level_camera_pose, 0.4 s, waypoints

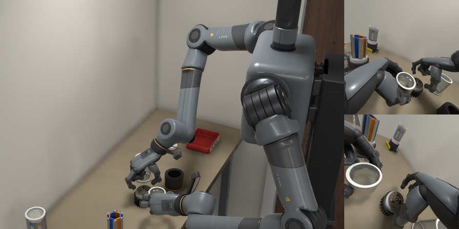R -69 1128 1467, 1 100 -2, -97 1 -25, 35, tips 17 12 112, 27 82 114, 6 44 75, -13 40 66. L -20 1105 1370, -15 56 81, 98 0 18, 49, tips 17 -13 124, 26 -79 124, 6 -78 124, -14 -42 57. Camera 1198, 1 50 87, 100 -3 0
R483782617501600498403501475035t500500500i500500500m500500500r500500500 L495776593485556581598500518049t500500500i500500500m500500500r500500500

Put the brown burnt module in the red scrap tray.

R483787617501600498403501476035t500499500 L495776593485556581598500518034t502477496i499513498m500511497r500501500
